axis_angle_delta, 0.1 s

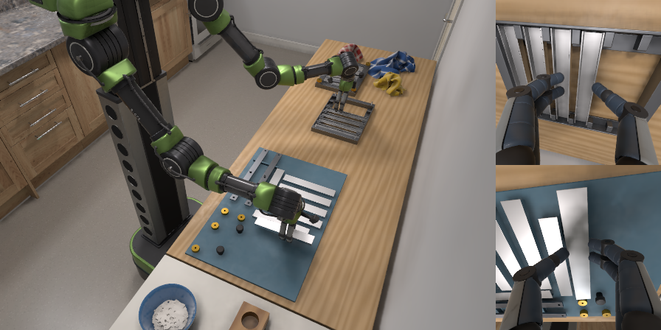R 652 -87 917, 1 4 -100, 16 -99 -3, 27, tips 0 -22 145, 12 22 146, -12 22 146. L 484 653 912, 3 -17 -99, -12 98 -17, 41, tips 0 29 146, 12 -29 147, -12 -28 147. Base. Camera 956 -752 1904, -42 59 -69, 82 58 0

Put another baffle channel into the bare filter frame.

right position: -1.2 4.7 3.2; rotation: 0.97 -0.23 0.04 10.7; gripper: 1.2; thumb: 0.0 1.5 -0.5; index: 0.0 -1.3 -0.4; middle: 0.0 -1.3 -0.4
left position: 0.6 -4.8 3.1; rotation: -0.93 -0.18 -0.31 13.7; gripper: 4.2; thumb: 0.0 0.0 0.0; index: 0.0 0.0 0.0; middle: 0.0 0.0 0.0
base: 0.0 0.0 0.0
